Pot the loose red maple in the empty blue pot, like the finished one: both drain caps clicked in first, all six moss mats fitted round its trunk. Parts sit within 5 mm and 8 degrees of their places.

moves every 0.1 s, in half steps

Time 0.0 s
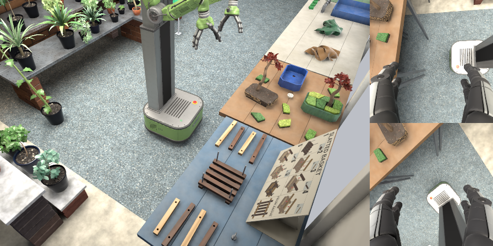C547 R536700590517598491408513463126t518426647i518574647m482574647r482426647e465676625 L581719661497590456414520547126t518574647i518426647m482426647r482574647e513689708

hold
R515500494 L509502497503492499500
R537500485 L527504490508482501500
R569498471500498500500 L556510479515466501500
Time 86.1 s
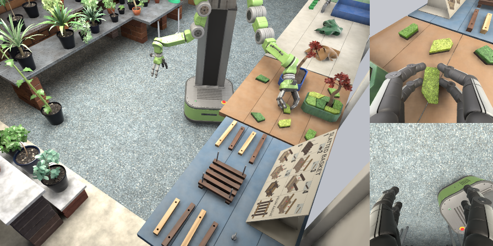C547 R456830697500600500555500584126t518426647i518574647m482574647r482426647e529742705 L649753514496564424400500506017t518517645i518484644m482476646r482523646e632714636

L499466502i500506498m500511497r500489496
L499460502t500505502i500493503m500503501r500498501
L499466502
L499480502
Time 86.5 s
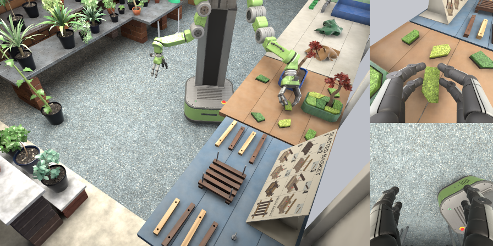C547 R456830697500600500555500584126t518426647i518574647m482574647r482426647e529742705 L649746514496564424400500506024t518520646i518480646m482476647r482525648e632713636

Lm500505500r500496500
Lt500501500i500499500m500505499r500495499
Lm500505499
Lr500494498
L499496502499492502500m500506498r500493498
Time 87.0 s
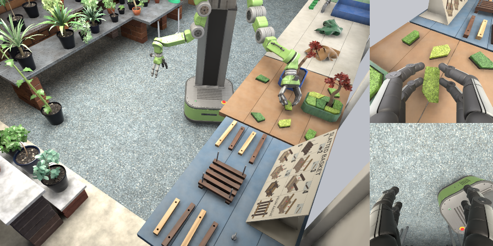C547 R456830697500600500555500584126t518426647i518574647m482574647r482426647e529742705 L649746514496564424400500506027t518522646i518478647m482476648r482524648e632712636

L499496504497482501500
L499496504498472499500r500493498
L497496503498466499500m500507498r500493497
L497502503498472499500r500492497
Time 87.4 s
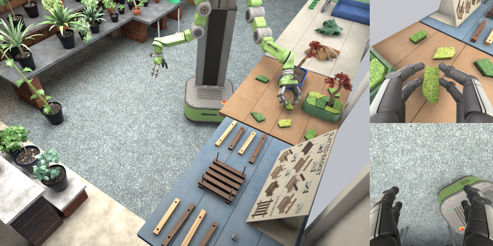C547 R456830697500600500555500584126t518426647i518574647m482574647r482426647e529742705 L649745514509564423401500488027t518522646i518478647m482476647r482524647e628714637

L497514503498484499500m500508497
L499524502
L499528502r500491497
L499526502500500500500m500509498
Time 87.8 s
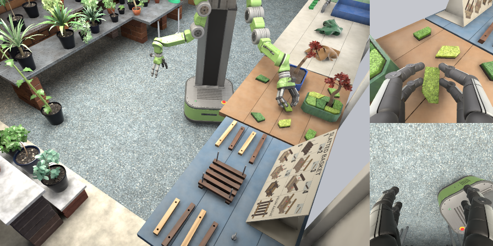C547 R456830697500600500555500584126t518426647i518574647m482574647r482426647e529742705 L649750514514563424402500481027t518522646i518478647m482476647r482524647e626716638

L499520504t500504500i500496500m500506498r500494498
L499510504t500509500i500491500m500499498r500501498
Lt500509500i500491500m500497498r500503498
Lm500496499r500504499
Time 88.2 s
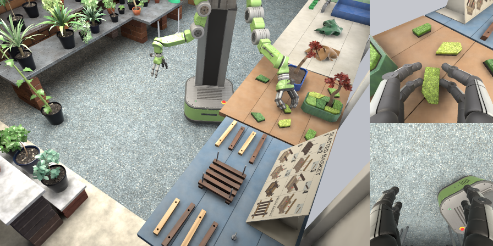C547 R456830697500600500555500584126t518426647i518574647m482574647r482426647e529742705 L649753514514563424402500481042t518529647i518471647m482475645r482525645e626716638

Lm500496500r500504500
Lm500495501r500505501
Lr500504502
hold
Lm500499501
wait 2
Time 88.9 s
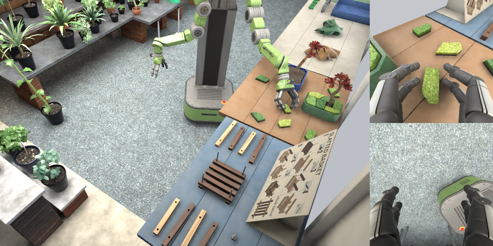C547 R456830697500600500555500584126t518426647i518574647m482574647r482426647e529742705 L649753514514563424402500481046t518531647i518469647m482468646r482532647e626716638

L500484506
L497468514
L497458520496504499500
L499458523492510499500
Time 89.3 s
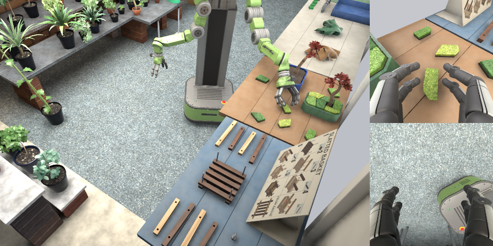C547 R456830697500600500555500584126t518426647i518574647m482574647r482426647e529742705 L649748516514562423402500482046t518532647i518469647m482468647r482532647e626717640

L501466523484520499500
L503476522479528499500
L502488518482524498500
L502490511485516499500
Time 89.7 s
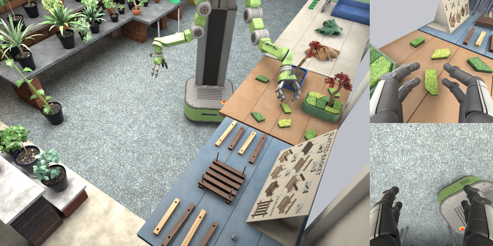C547 R456830697500600500555500584126t518426647i518574647m482574647r482426647e529742705 L649742520502552415400500498046t518532647i518469647m482468647r482532647e629723647

L500496506
hold
hold
hold
hold
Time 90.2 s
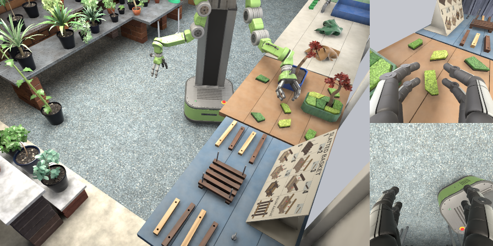C547 R456830697500600500555500584126t518426647i518574647m482574647r482426647e529742705 L649742521499550413400499501046t518532647i518469647m482468647r482532647e629724648

L500512500
L499526496
L499538491
L499538491500498500500
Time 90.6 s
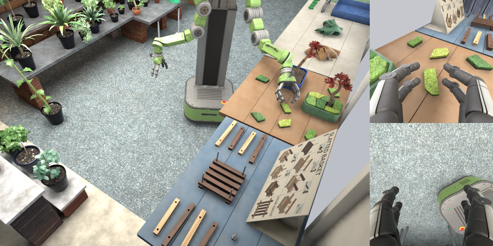C547 R456830697500600500555500584126t518426647i518574647m482574647r482426647e529742705 L649745520499550413400499501046t518532647i518469647m482468647r482532647e629724648

L498536493
L497528495
L499514497
hold
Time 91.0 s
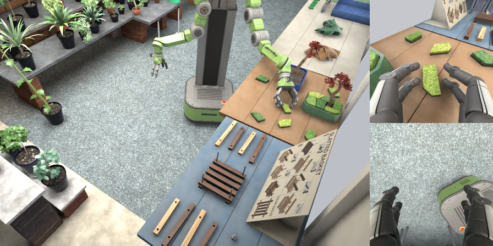C547 R456830697500600500555500584126t518426647i518574647m482574647r482426647e529742705 L648753518500550413400499500046t518532647i518469647m482468647r482532647e629724647

hold
Lt500497500i500503500m500503500r500497500
Lt500492500i500509500m500509500r500491500
Lt500497500i500502500m500502500r500498500
Lt500495499i500508498m500507498r500492498
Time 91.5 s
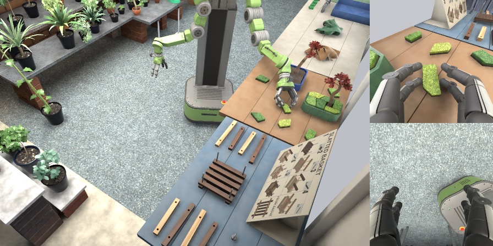C547 R456830697500600500555500584126t518426647i518574647m482574647r482426647e529742705 L648753518500550413400499500036t518526647i518474647m482474647r482526647e629724647

Lt500498500i500503500m500503500r500497500
Lt500496500i500505500m500504500r500495500
Lt500496501i500503501m500499501r500501501
Lt500499500i500502499m500502499r500497499
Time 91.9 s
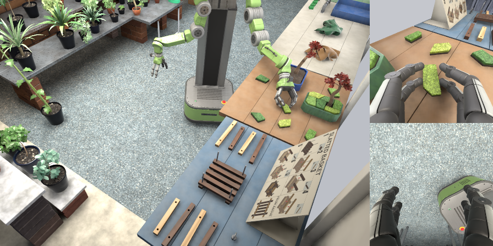C547 R456830697500600500555500584126t518426647i518574647m482574647r482426647e529742705 L648753518500550413400499500027t518522647i518478647m482475647r482525647e629724647

Lt500497499i500506498m500508498r500492498
Lt500494497i500510496m500513496r500487496
Li500510497m500514496r500486496
hold
